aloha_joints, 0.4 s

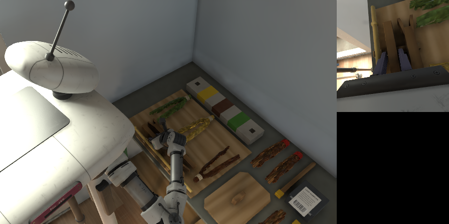R joints 97 67 -114 133 90 -56 131, 549 42 31, 12 70 -70, 99 -17 0, 29. Torso joints 682. Base. Camera -89 -587 1289, 49 42 -77, 67 -74 2
[1.699, 1.170, -1.988, 2.326, 1.568, -0.984, 2.281, 0.26, 0.682, 0.000, 0.000, 0.000]

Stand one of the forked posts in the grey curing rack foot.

[1.695, 1.179, -1.972, 2.337, 1.573, -0.991, 2.296, 0.00, 0.682, 0.000, 0.000, 0.000]
